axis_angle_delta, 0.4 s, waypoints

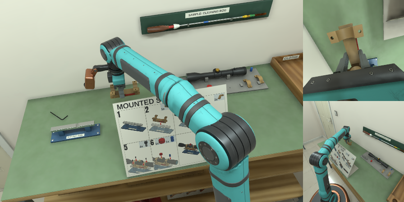R 684 342 984, 0 1 -100, -100 1 0, 31. Base. Camera -147 281 1757, 70 -6 -72, -15 -99 -7

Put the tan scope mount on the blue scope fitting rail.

position: -2.1 18.8 -0.9; rotation: 0.93 0.06 0.36 1.5; gripper: 0.1
base: 0.0 0.0 0.0
